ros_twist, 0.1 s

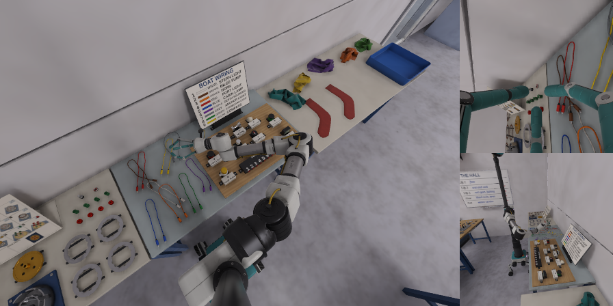R 606 -78 214, 57 75 -33, -44 -6 -90, 25, tips 0 -18 200, 16 10 200, -16 10 200. Base. Camera 31 -48 1101, 38 -27 -89, -59 -81 0

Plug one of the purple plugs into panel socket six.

twist: {linear: {x: -0.237, y: 0.243, z: 0.045}, angular: {x: -0.28, y: -1.08, z: 1.41}}
gripper: {position: 0.024}
thumb: {thumb_x: 0.000, thumb_y: 0.000, thumb_z: 0.000}
index: {index_x: 0.000, index_y: 0.000, index_z: 0.000}
middle: {middle_x: 0.000, middle_y: 0.000, middle_z: 0.000}
cmd_vel: {linear: {x: 0.000, y: 0.000}, angular: {z: 0.00}}
